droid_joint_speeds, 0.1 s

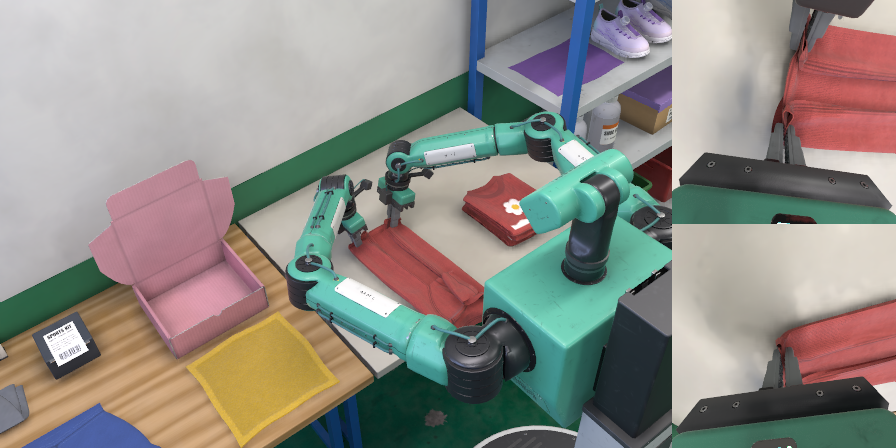R joints 91 17 -105 65 -74 70 -43, 717 -53 814, -3 20 -98, -100 4 3, 5. L joints 86 18 -97 64 100 -75 -48, 722 69 812, -4 -19 -98, -100 4 3, 4. Torso joints 545. Base. Camera -503 830 2243, 63 -36 -69, -57 -82 -9

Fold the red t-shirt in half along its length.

[0.00, 0.00, 0.00, -0.02, 0.00, 0.01, -0.02, 1.00, 0.00, 0.00, 0.00, 0.01, 0.00, 0.00, 0.00, 0.94, 0.000, 0.000, 0.000, 0.00]
